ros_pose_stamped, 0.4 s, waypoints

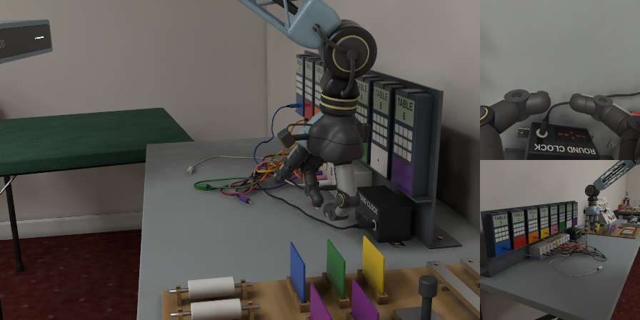R 803 -272 64, -10 10 -99, -39 91 14, 22, tips 0 -23 158, 30 121 160, 0 22 160, -30 125 157. Base. Camera 704 -1193 411, -5 96 -27, 100 4 -3
pose: {position: {x: 0.8030, y: -0.2718, z: 0.0642}, orientation: {x: 0.204, y: -0.976, z: -0.061, w: 0.040}}
gripper: {position: 0.0215}
thumb: {thumb_x: 0.0000, thumb_y: -0.0233, thumb_z: 0.1576}
index: {index_x: 0.0303, index_y: 0.1215, index_z: 0.1599}
middle: {middle_x: 0.0000, middle_y: 0.0216, middle_z: 0.1600}
ring: {ring_x: -0.0303, ring_y: 0.1245, ring_z: 0.1568}
base: {forward: 0.0000, left: 0.0000, turn_left: 0.000}

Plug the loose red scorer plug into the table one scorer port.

pose: {position: {x: 0.7886, y: -0.1623, z: 0.0742}, orientation: {x: 0.467, y: -0.884, z: 0.003, w: 0.019}}
gripper: {position: 0.0219}
thumb: {thumb_x: 0.0000, thumb_y: -0.0233, thumb_z: 0.1575}
index: {index_x: 0.0303, index_y: 0.1259, index_z: 0.1555}
middle: {middle_x: 0.0000, middle_y: 0.0218, middle_z: 0.1599}
ring: {ring_x: -0.0303, ring_y: 0.1247, ring_z: 0.1567}
base: {forward: 0.0004, left: 0.0000, turn_left: 0.001}
